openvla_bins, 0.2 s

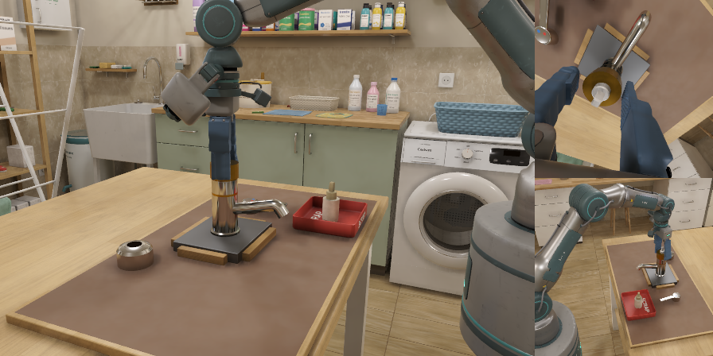R -81 -10 773, -2 97 26, -8 26 -96, 66. Camera 354, 1 -96 -26

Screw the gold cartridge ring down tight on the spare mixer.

137 128 130 129 52 108 186
